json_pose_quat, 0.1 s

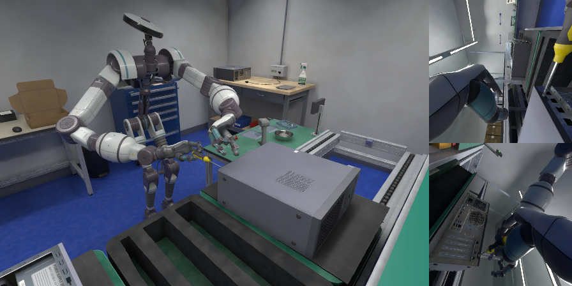R 846 -247 1011, 99 1 10, -4 95 30, 14, tips 21 40 153, 34 73 154, 8 75 154. L 1054 -262 1109, 83 -28 -48, 13 94 -32, 24, tips 21 -27 153, 22 -89 155, 9 -54 93. Base. Camera 1582 -840 1496, -66 63 -41, 69 72 -1
{"right": {"position": [0.846, -0.247, 1.011], "rotation": [0.732, 0.100, 0.663, 0.119], "gripper": 0.014, "thumb": [0.021, 0.040, 0.153], "index": [0.034, 0.073, 0.154], "middle": [0.008, 0.075, 0.154]}, "left": {"position": [1.054, -0.262, 1.109], "rotation": [0.480, -0.024, 0.859, -0.175], "gripper": 0.024, "thumb": [0.021, -0.027, 0.153], "index": [0.022, -0.089, 0.155], "middle": [0.009, -0.054, 0.093]}, "base": [0.000, 0.000, 0.000]}

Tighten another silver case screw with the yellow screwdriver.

{"right": {"position": [0.848, -0.247, 1.010], "rotation": [0.704, 0.241, 0.622, 0.241], "gripper": 0.001, "thumb": [0.022, 0.058, 0.147], "index": [0.032, 0.063, 0.150], "middle": [0.008, 0.067, 0.150]}, "left": {"position": [1.055, -0.261, 1.109], "thumb": [0.021, -0.028, 0.153]}}
